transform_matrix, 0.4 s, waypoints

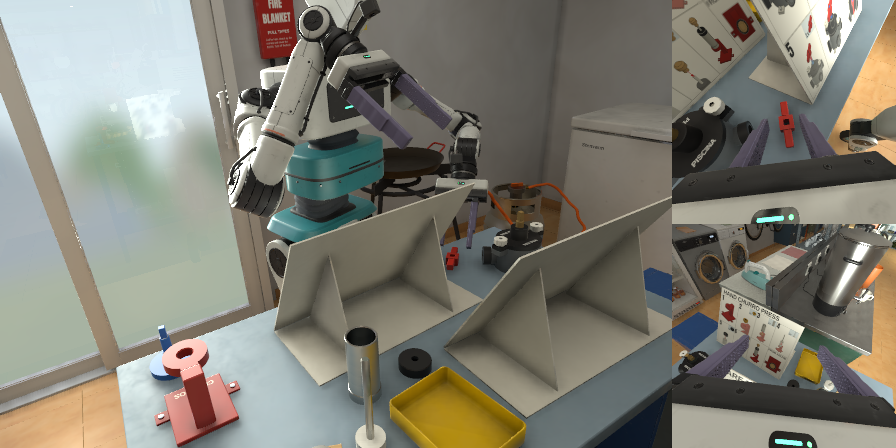R 516 -236 414, 78 11 -62, 14 -99 0, 128. L 400 59 53, 26 -60 -76, -91 -40 0, 56. Base. Camera 936 -824 574, -68 61 -41, 69 72 -8
right matrix: 0.612 0.140 0.779 0.516 0.086 -0.990 0.110 -0.236 0.787 0.000 -0.618 0.414; gripper: 0.128
left matrix: 0.305 -0.915 0.265 0.400 -0.691 -0.404 -0.599 0.059 0.655 -0.001 -0.755 0.053; gripper: 0.056
base: 0.000 0.000 0.000

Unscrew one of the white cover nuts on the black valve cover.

right matrix: 0.612 0.140 0.778 0.516 0.086 -0.990 0.110 -0.237 0.786 0.000 -0.618 0.414
left matrix: 0.194 -0.978 0.071 0.448 -0.924 -0.207 -0.322 0.066 0.330 -0.003 -0.944 0.114; gripper: 0.042
